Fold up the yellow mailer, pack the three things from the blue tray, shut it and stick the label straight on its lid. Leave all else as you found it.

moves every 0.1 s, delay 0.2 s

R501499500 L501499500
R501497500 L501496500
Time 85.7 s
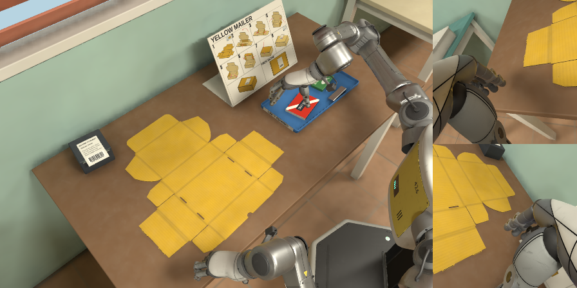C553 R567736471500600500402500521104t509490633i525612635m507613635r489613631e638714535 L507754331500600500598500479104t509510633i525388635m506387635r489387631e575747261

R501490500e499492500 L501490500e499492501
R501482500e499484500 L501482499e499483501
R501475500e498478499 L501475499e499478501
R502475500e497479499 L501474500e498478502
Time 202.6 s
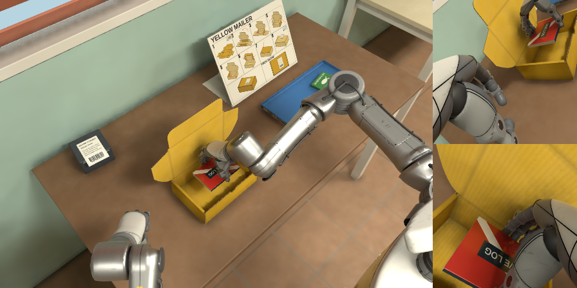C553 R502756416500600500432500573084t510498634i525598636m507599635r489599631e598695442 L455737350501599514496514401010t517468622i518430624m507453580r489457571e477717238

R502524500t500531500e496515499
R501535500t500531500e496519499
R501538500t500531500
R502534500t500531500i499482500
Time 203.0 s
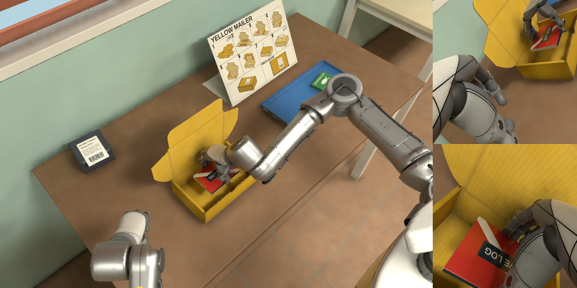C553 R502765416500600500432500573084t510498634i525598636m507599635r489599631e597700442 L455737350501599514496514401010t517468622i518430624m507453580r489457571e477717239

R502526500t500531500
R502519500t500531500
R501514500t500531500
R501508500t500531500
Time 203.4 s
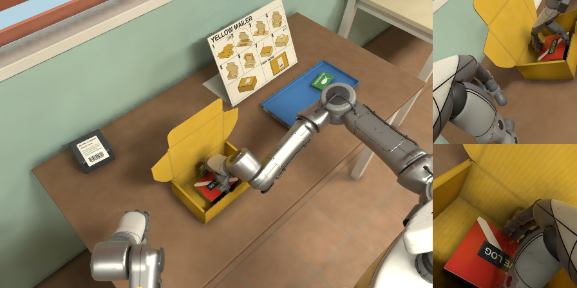C553 R502777417500600500432500573084t510498634i525598636m507599635r489599631e596706442 L455737350501599514496514401010t517468622i518430624m507453580r489457571e476718239

Rt500531500
Rt500531500
R502499499t500531500
Rt500530500i499483500m500492500
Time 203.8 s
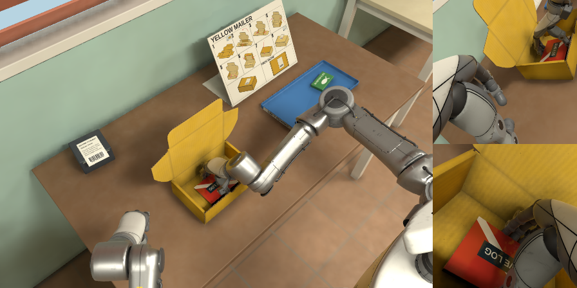C553 R502780417500600500432500573084t510498634i525598636m507599635r489599631e596710442 L455737350501599514496514401010t517468622i518430624m507453580r489457571e476718239

Rt500514501i500492500m500496500r500498500
Rt500499500i499500500m499500500r500501500
Ri500501500m500501500
Rr500501500
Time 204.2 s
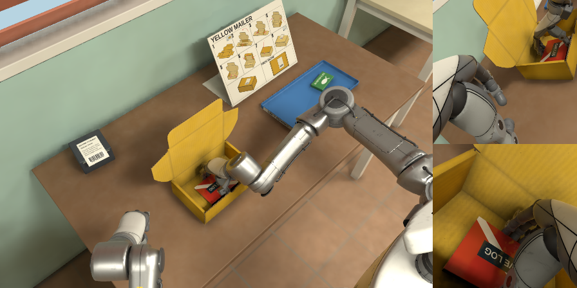C553 R502780416500600500432500573085t510498634i525598635m507599635r489600631e596710442 L455737350501599514496514401010t517468622i518430624m507453580r489457571e476718239

Rt500501500i500501500m500501500r500501500
Rt500499500i500502500m500502500r500502500
Rt499496500i500506500m500506500r500506500
Rt499494499i500508500m500509500r500509500
Rt499496500i500507500m500507500
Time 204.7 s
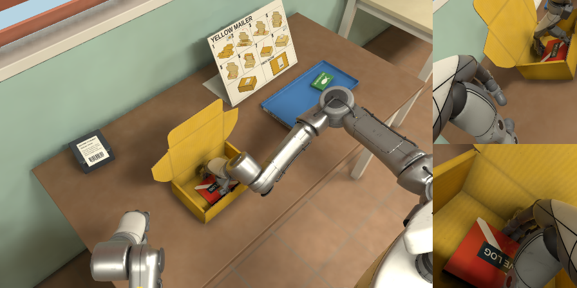C553 R502780416500600500432500573090t510495633i525601636m506602635r489602631e596710442 L455737350501599514496514401010t517468622i518430624m507453580r489457571e476718239

Rt500499500
R501493500t500502501
R501483500
R501470500
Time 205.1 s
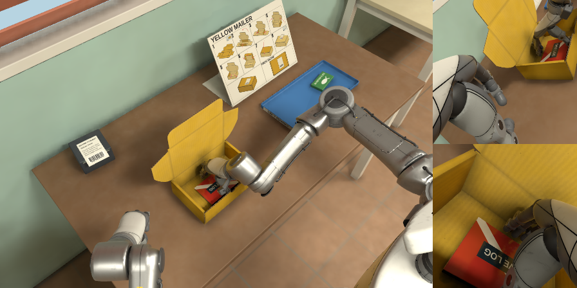C553 R502780416500600500432500573103t509490633i525609635m507609635r489610631e596709442 L455737350501599514496514401010t517468622i518430624m507453580r489457571e476718239

R501459500501500500500
R501453500e502470500
R501452500e501468498
R501463500
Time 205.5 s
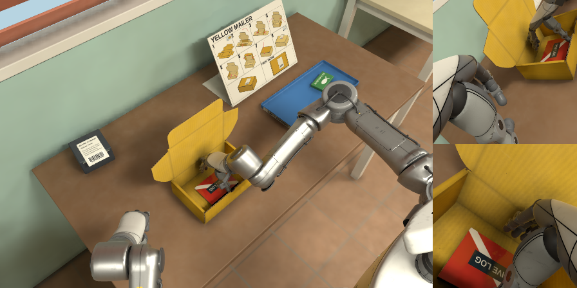C553 R502767416500600500432499573101t509492634i525609636m507609635r489610631e597700442 L455737350501599514496514401010t517468622i518430624m507453580r489457571e476718239

R501481500
R502496500
hold
hold
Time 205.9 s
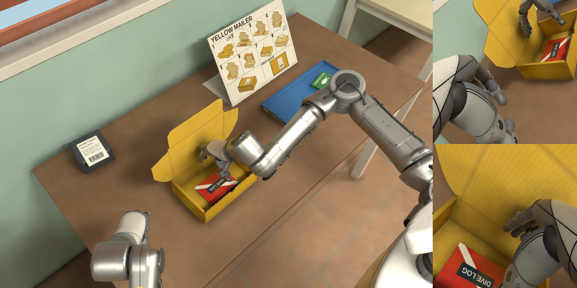C553 R502754416500600501432499573101t509492634i525609636m507609635r489610631e598694442 L455737350501599514496514401010t517468622i518430624m507453580r489457571e476718239

hold
hold
R501499499
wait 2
R503496501r500499500
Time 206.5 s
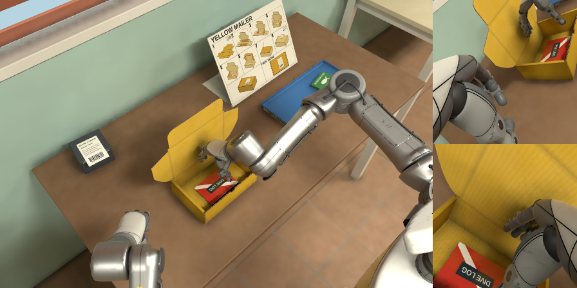C553 R502755416500600501432500573101t509492634i525609636m507609635r489610631e598694442 L455737350501599514496514401010t517468622i518430624m507453580r489457571e476718239

R508479505t501503500i500496500m500496500r500496500
R515461510t501506500i500493500m500493500r500492500
R527458519500499500500t501509500i500490500m500490500r500490500e529475510
R537466526t502510500i500490500m500489500r500489500e542479515
